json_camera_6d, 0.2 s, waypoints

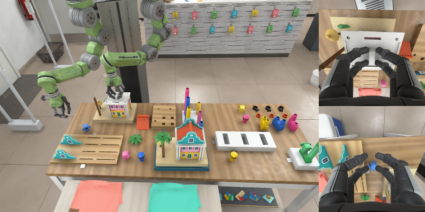R -569 48 1213, 5 73 68, 6 -68 73, 16, tips 18 -16 146, 18 16 146, -18 16 146, -18 -16 147. L -271 -68 1282, 4 74 67, 100 2 -8, 16, tips 18 17 145, 18 -15 146, -18 -15 146, -18 16 146. Base. Camera 986, -4 -73 -68
{"right": {"position": [-0.569, 0.048, 1.213], "rotation": [-0.997, -0.009, 0.079, 0.064, -0.679, 0.731], "gripper": 0.016, "thumb": [0.018, -0.016, 0.146], "index": [0.018, 0.016, 0.146], "middle": [-0.018, 0.016, 0.146], "ring": [-0.018, -0.016, 0.147]}, "left": {"position": [-0.271, -0.068, 1.282], "rotation": [0.069, -0.669, 0.740, 0.997, 0.017, -0.077], "gripper": 0.016, "thumb": [0.018, 0.017, 0.145], "index": [0.018, -0.015, 0.146], "middle": [-0.018, -0.015, 0.146], "ring": [-0.018, 0.016, 0.146]}, "base": [0.000, 0.000, 0.000]}

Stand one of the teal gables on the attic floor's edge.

{"right": {"position": [-0.569, 0.048, 1.213], "rotation": [-0.997, -0.010, 0.078, 0.064, -0.679, 0.731], "gripper": 0.016, "thumb": [0.019, -0.016, 0.146], "index": [0.018, 0.016, 0.146], "middle": [-0.018, 0.017, 0.146], "ring": [-0.018, -0.016, 0.147]}, "left": {"position": [-0.270, -0.068, 1.282], "rotation": [0.069, -0.669, 0.740, 0.997, 0.017, -0.077], "gripper": 0.028, "thumb": [0.018, 0.022, 0.146], "index": [0.018, -0.022, 0.146], "middle": [-0.018, -0.021, 0.146], "ring": [-0.018, 0.022, 0.146]}, "base": [0.000, 0.000, 0.000]}
